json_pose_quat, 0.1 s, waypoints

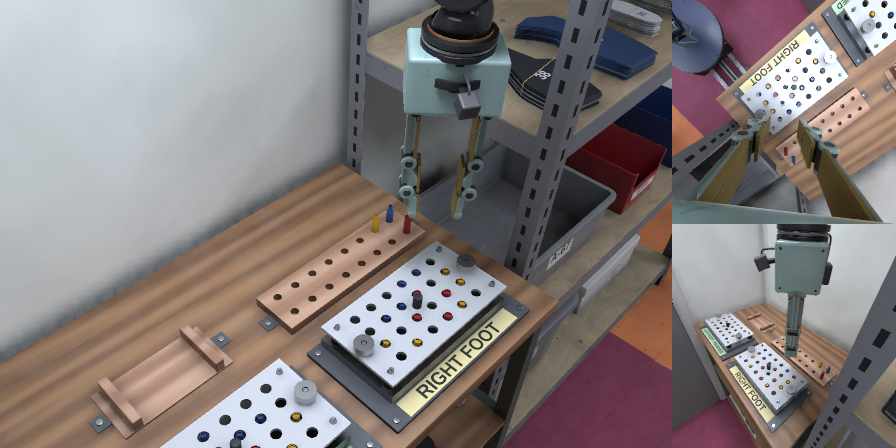R 702 416 1051, 0 0 -100, 58 81 0, 50. Base. Camera 153 950 1688, 61 -41 -68, -54 -84 1
{"arm": {"position": [0.702, 0.416, 1.051], "rotation": [0.000, 0.306, 0.952, -0.001], "gripper": 0.050}, "base": [0.000, 0.000, 0.000]}

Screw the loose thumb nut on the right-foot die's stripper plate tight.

{"arm": {"position": [0.708, 0.428, 1.058], "rotation": [-0.001, 0.303, 0.953, 0.002]}}
